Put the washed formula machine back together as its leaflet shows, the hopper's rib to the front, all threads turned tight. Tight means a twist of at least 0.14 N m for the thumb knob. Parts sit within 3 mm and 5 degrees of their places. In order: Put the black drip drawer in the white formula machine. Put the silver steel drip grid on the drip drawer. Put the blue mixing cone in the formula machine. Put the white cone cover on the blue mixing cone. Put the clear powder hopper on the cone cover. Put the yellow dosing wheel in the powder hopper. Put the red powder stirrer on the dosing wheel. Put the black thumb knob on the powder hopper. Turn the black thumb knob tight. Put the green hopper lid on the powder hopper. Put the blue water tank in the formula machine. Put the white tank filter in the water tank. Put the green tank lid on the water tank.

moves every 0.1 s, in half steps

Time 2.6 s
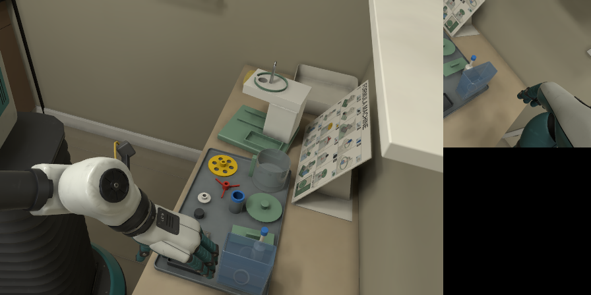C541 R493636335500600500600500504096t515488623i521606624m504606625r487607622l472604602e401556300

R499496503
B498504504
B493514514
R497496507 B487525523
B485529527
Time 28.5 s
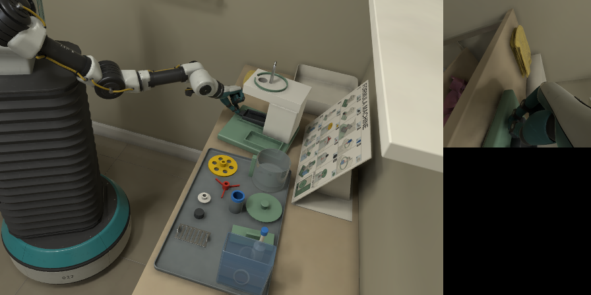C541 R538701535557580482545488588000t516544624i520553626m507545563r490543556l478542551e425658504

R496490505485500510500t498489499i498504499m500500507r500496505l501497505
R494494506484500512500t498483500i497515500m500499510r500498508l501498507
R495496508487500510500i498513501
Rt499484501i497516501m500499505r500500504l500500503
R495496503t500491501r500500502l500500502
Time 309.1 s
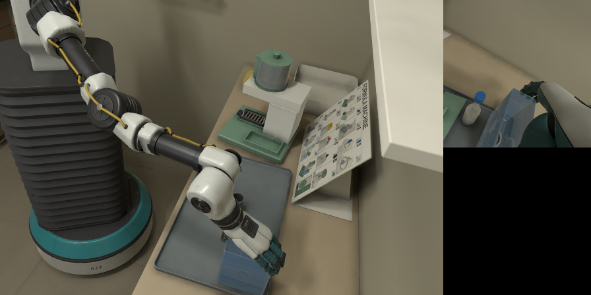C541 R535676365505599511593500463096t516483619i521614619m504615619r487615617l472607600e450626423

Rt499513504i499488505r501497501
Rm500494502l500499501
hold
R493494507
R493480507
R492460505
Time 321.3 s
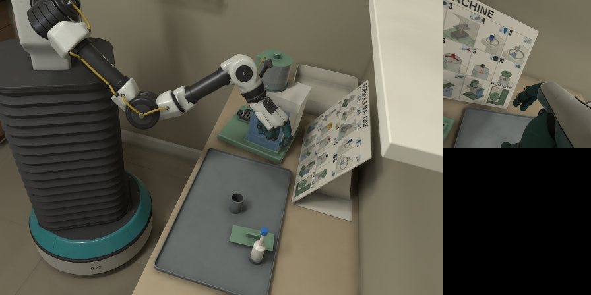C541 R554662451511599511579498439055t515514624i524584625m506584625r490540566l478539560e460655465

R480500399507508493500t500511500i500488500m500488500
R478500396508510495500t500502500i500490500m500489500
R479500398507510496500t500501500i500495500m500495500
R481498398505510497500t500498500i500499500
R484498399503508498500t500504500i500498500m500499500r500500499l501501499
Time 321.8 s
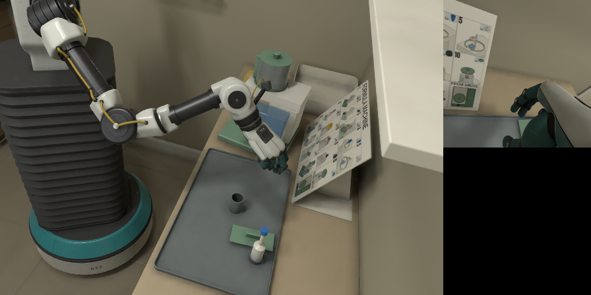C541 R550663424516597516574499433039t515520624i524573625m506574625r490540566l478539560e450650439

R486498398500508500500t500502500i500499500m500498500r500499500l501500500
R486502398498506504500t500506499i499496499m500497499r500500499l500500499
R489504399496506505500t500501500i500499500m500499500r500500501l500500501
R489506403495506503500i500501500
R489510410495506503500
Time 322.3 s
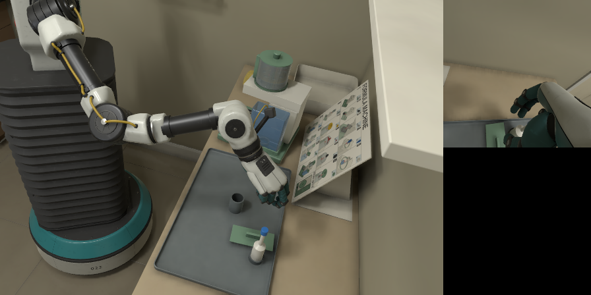C541 R547665397513598514570500429033t515523624i524571625m506572625r490540566l479539560e447640428

R489512422495504503500t500499500i500501500
R490510435l500500499
R490506450497502499500
R491504463
R492502476
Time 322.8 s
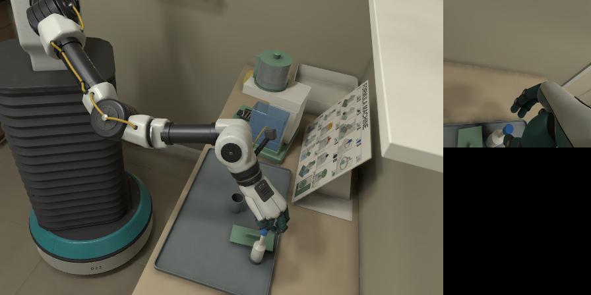C541 R545668382513598512569500428034t515522624i524572625m506572625r490540567l478539559e449636427

hold
hold
hold
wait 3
R495494503
hold
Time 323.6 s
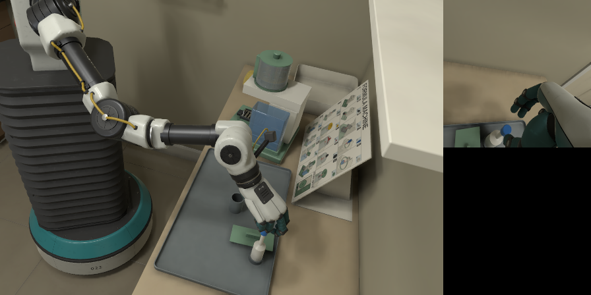C541 R545668381513599512569500427034t515522624i524572625m506572625r490540567l478539559e449636427

hold
R497496502
R497498502t500503500i500496500m500496500
R497508502i500499500m500499500r500500499
R497520502i500498500m500497500
R495528503t500503500i500499500
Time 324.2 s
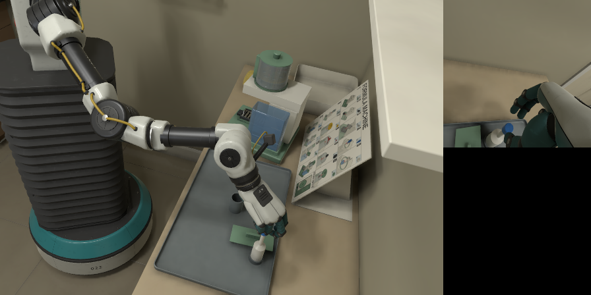C541 R545672381513599512569500427029t515525624i524569625m506569625r490540566l478539559e449637427

R495530503t500501500i500498500
R497526502t500504499m500498499
R497518502t500499500m500500501
R497508502t500499500m500500501
Rm500501500
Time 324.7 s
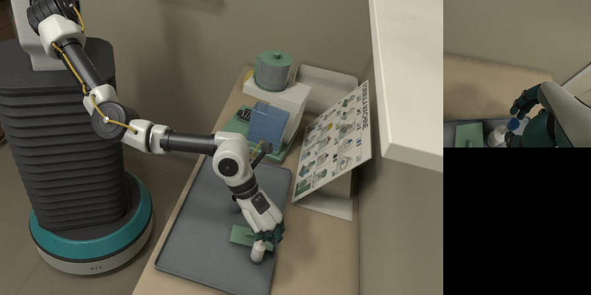C541 R545678381513599512569500427027t515526624i524568625m506568626r490540566l478539559e449639429

hold
Rt500504500i500496500m500494499
Rm500496500
Ri500496500m500496500
Rt500503500i500496500m500496500
Rt500503500i500496500m500496500
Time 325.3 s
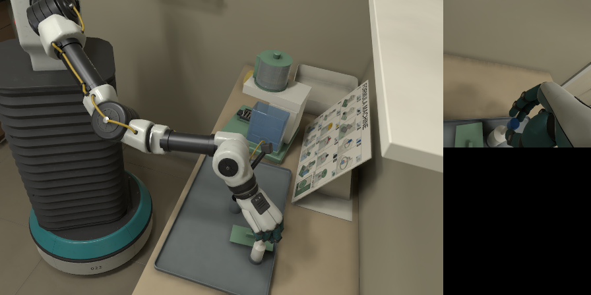C541 R545678381513599512569500427018t515530624i524563625m506563625r490540566l478539559e449639429

Rt500503500i500495500m500496500
Rt500503500i500495500m500496500
Rt500499500i500495500m500501500
Rt500502499i500499499m500499499
Rt500508498i499498499m500497499r500500499l501500499
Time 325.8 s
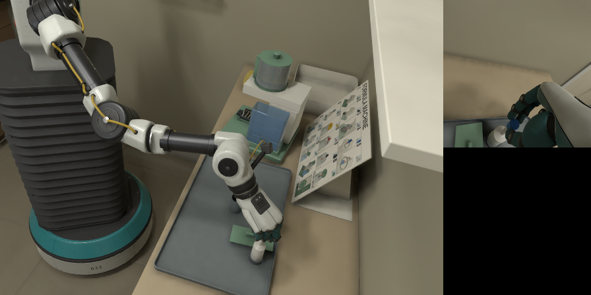C541 R545678381513599512569500427013t515531624i524558626m506560625r490540566l478539559e449639429

Rt501512497i499497498m500495498r500500497l501500497
Rt501509498i499497499m500496499
Ri499496499m500496498r500500497l501500497
Rt501508498m500495498r500500497l501500498
Rl500500498
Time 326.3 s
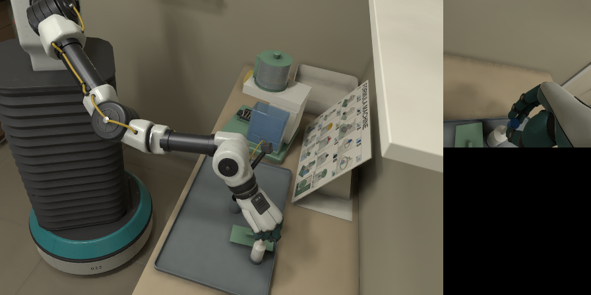C541 R545678381513599512569500427011t516533624i524558625m506559625r490540562l479539555e449639429

Rt500509497r500500497l500500498
Rt500510497i499495498l500500498
R497494502r500501497l500501498
R497480502t501510497
R496464505l500501499
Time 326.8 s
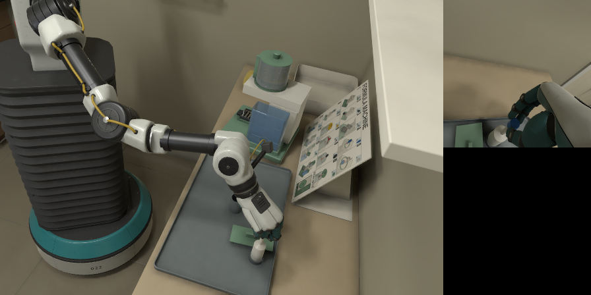C541 R545676381513599511569500427011t515533624i524558625m507559625r491541558l479540552e449639428

R498450520t501511497m499494498r499501499l500501499
R501446539500498500500
R506444562500494500500l500501499
R509444582500490500500t501512496i499494498m500494497r500501499
R510446595498486501500
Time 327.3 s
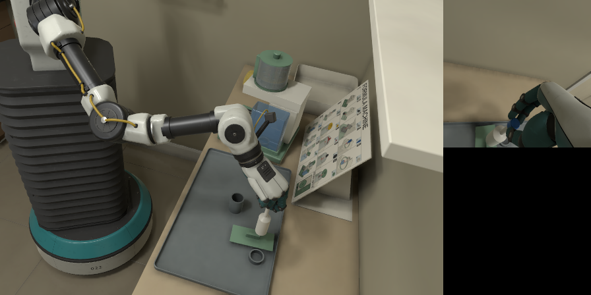C541 R547663396512599512572499431010t515533624i524558625m506559625r490542557l478541551e448639428

R511448597497484499500r500501499
R509448598499484498500r500501499
R509448598500484500500
R508448596498484501500
R508448599498482501500
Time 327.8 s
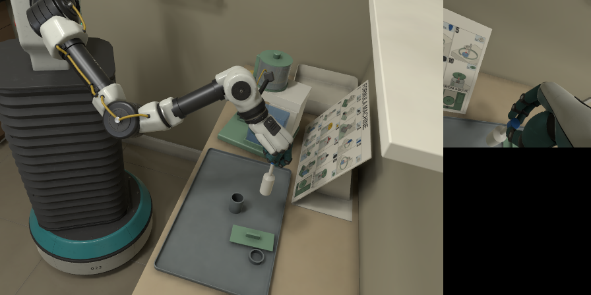C541 R550650421511599511582498442010t516533624i524558625m506559625r490543556l478542551e453642436

R506448597500482500500
R506446597500482500500
R506448597500482500500
R508450599500482500500
R510452600501482502500
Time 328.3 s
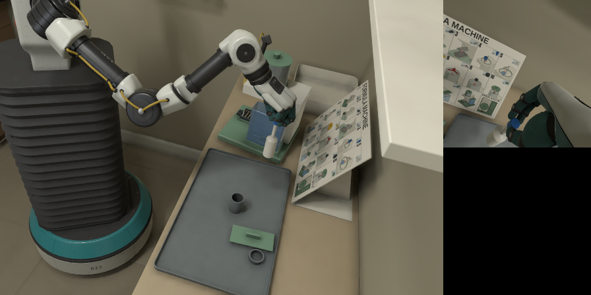C541 R553638446509599513590497456010t516533624i524558625m506559625r490543556l478542551e464643452

R510454600501480502500
R510458602501480502500
R510464602501480502500
R512472603503480501500
R513478605503482501500
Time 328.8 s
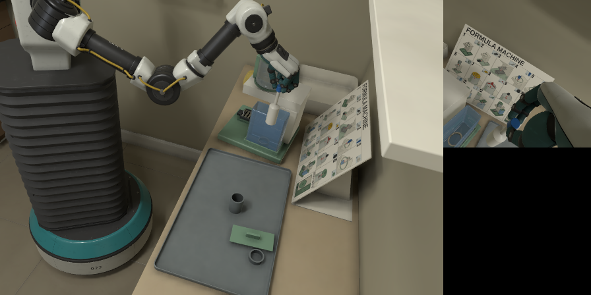C541 R556629473505599515596499473010t516533624i524558625m506559625r490543556l478542551e473638474

R514486598500486500500
R513490589500492500500
R511496574500496500500
R508500559
R503510536
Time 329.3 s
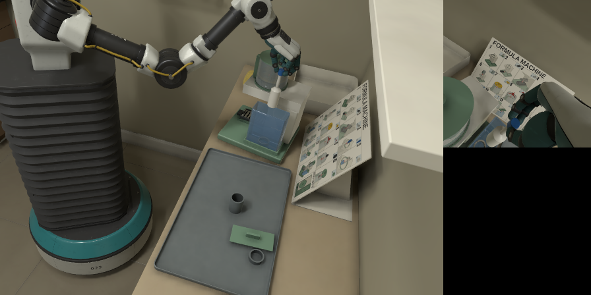C541 R560629493504599515598500478010t516533624i524558625m506559625r490543556l478542551e475635491

R499518513
R497516502
hold
hold
hold
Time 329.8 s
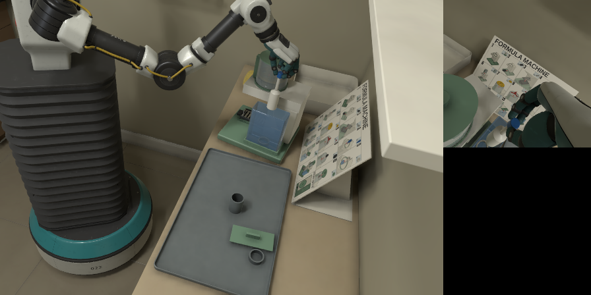C541 R560632494504599516598500478010t516533624i524558625m506559625r490543556l478542551e474637492

R497510502
R498526501499500498500
R497546499
R496556500496500498500
R497566502m500493496
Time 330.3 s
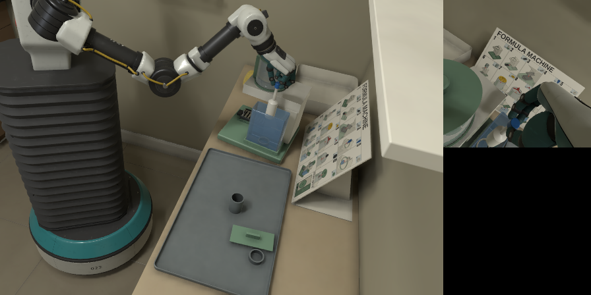C541 R560643493505599514598498478010t516533624i524558625m506559625r490543556l478542551e471643492

R498568504
R497568502
R497566502
R498560501
R498550501
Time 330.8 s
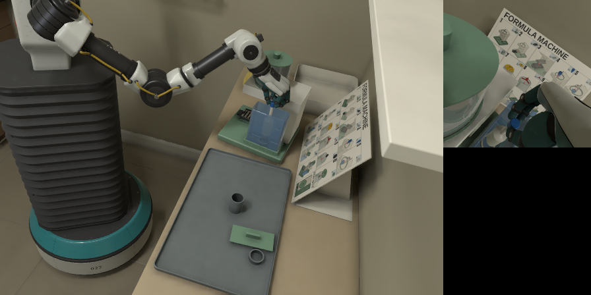C541 R560661493505599514598498478010t516533624i524558625m507559624r490543556l478542551e465653490

R497536502
R497524502
R497510502
hold
R498496501
hold
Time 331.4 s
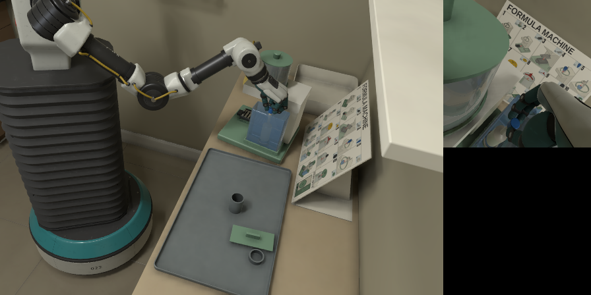C541 R560666494505599514598498478010t516533624i524558625m507559624r490543556l478542551e462655490

hold
R497496499
R497498499503500501500
R497502499
R498504501500500500500
R498506501
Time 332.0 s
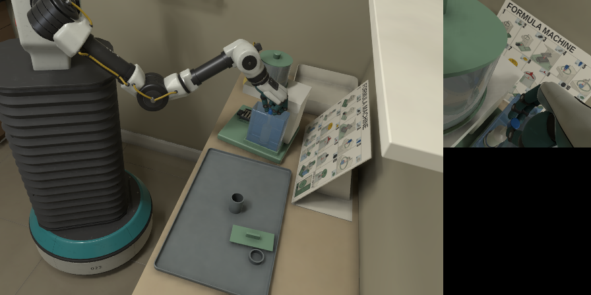C541 R560667493505599515598499478010t516533624i524558625m507559624r490543556l478542551e462656489

R497506502
R497506502
R497506502
R498506501
R498506501
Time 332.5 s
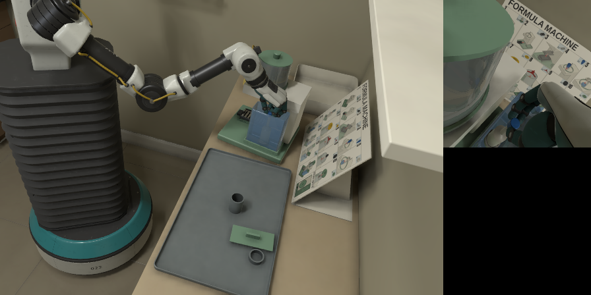C541 R560670493505599515598499478010t516533624i524558625m507559624r490543556l478542551e461657489

R498506501
R497506502
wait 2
Rt500506498i500497499m499496498
Rt500499500i500499500m500499500
Rt500498500i500502500m500502500
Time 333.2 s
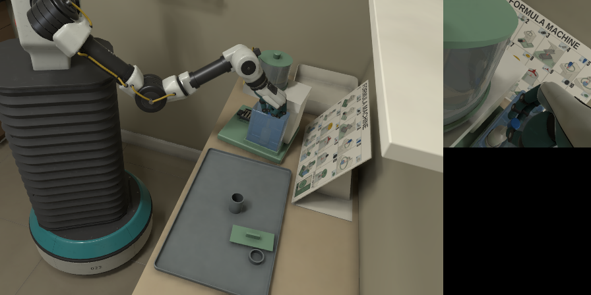C541 R560671493505599515598498478011t515532624i524558625m506559624r490543556l478542551e461657489

Rt500496500i500505500m501505500
Rt500496500i500505500
Rt500498500i500505500m500504500r500500501
Rt500499500i500504500r500498503l500499501
Rm499502501r500498506l501498505
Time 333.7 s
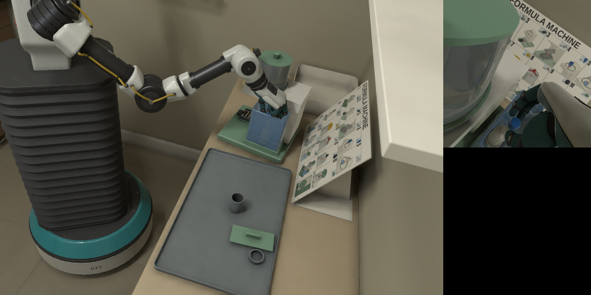C541 R560672493505599515598499478021t515528624i524565625m507565624r490542557l478541551e461657489

R498488501t500499500r500499504l500499504
R498472501r500500503l500499503
R497454499r500500502l500500502
R496440498
R493438485498500501500r500500502l501500502
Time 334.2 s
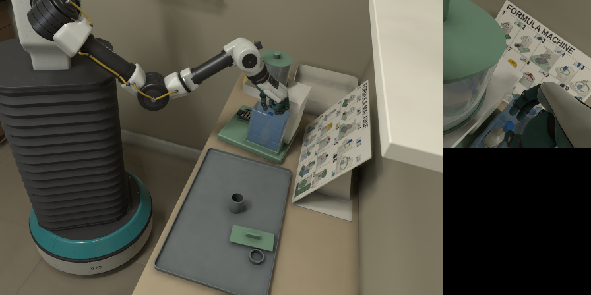C541 R560664493505599515598498478023t515528624i524566625m506566625r490541562l478540556e463655489

R488448465498502504500r500500502
R484472444r500500502l500500502
R483496431498500504500r500500502l500500502
R485514427497498502500
R489514434496498498500
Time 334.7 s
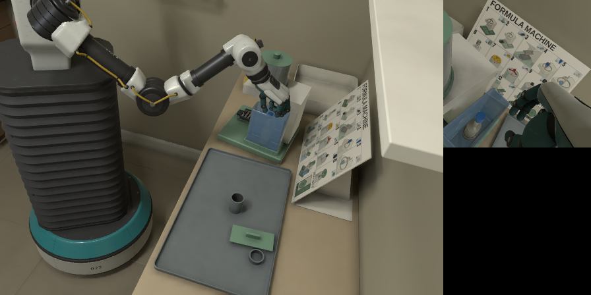C541 R557659478502599512598501478024t515528624i524566625m506566625r490541565l478539559e464654477

R492512449
R494506464
R496502479499500498500
R497500492
R497498499
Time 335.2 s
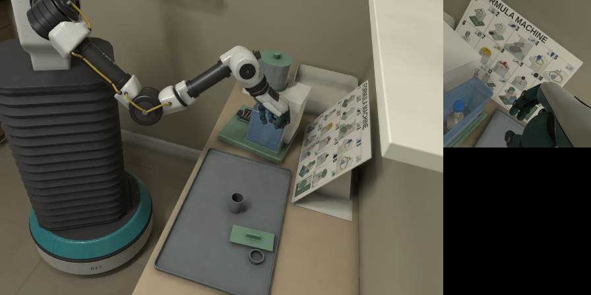C541 R556662469504599511598499479024t515528624i524566625m506566625r490541566l478539559e461655469

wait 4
R498498501
hold
hold
hold
Rt500499501i500502501
Rt499490502i498512502m500492494
